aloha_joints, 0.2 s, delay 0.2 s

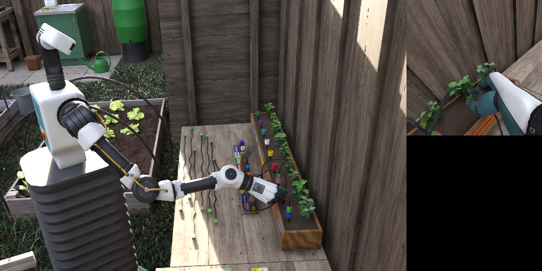R joints 24 31 62 -16 -33 114, 614 -578 140, 83 4 -55, 9 -99 7, 0, tips 20 37 124, 16 58 125, 7 45 62, -10 43 55, -22 42 51. Torso joints 420. Base. Camera -248 -1540 1066, 43 77 -47, 86 -51 -6
[0.423, 0.539, 1.089, -0.282, -0.578, 1.993, 0.00, 0.020, 0.037, 0.124, 0.016, 0.058, 0.125, 0.007, 0.045, 0.062, -0.010, 0.043, 0.055, -0.022, 0.042, 0.051, 0.420, 0.000, 0.000, 0.000]

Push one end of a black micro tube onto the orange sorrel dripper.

[0.428, 0.527, 1.049, -0.314, -0.556, 2.018, 0.00, 0.018, 0.063, 0.112, 0.021, 0.031, 0.113, 0.007, 0.045, 0.062, -0.011, 0.044, 0.055, -0.022, 0.042, 0.051, 0.419, 0.000, 0.000, 0.000]
